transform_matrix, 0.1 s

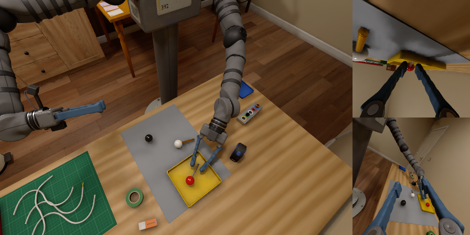R 375 -473 1022, 21 97 -9, 70 -9 70, 60. L 687 -254 834, 39 -75 -53, 89 47 0, 24. Camera 783 -417 1475, -44 28 -86, 53 85 0
right matrix: -0.678 0.704 0.210 0.375 0.208 -0.089 0.974 -0.473 0.705 0.704 -0.086 1.022; gripper: 0.060
left matrix: -0.247 0.885 0.394 0.687 0.474 0.465 -0.747 -0.254 -0.845 0.002 -0.535 0.834; gripper: 0.024

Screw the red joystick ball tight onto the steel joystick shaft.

right matrix: -0.678 0.704 0.209 0.375 0.208 -0.089 0.974 -0.473 0.705 0.704 -0.086 1.022
left matrix: -0.248 0.886 0.393 0.683 0.476 0.465 -0.747 -0.248 -0.844 0.002 -0.537 0.872
